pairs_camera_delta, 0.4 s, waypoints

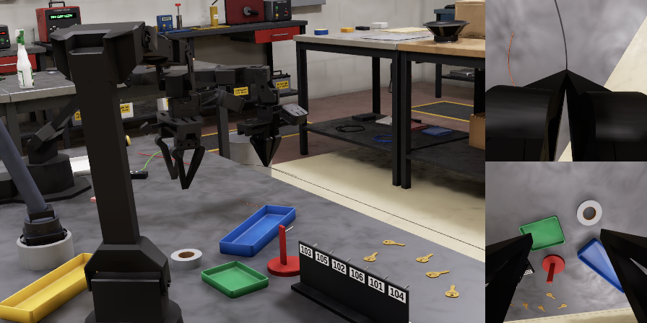R -102 26 1163, 4 97 24, -35 -21 91, 66. L 56 1 1623, 6 97 25, 70 -22 68, 0. Camera 497, -6 -96 -26

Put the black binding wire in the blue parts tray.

R: position x=+0 y=+0 z=+0 | L: position x=-5 y=+2 z=-65 rotation rx=+0.8 ry=+15.8 rz=+2.9
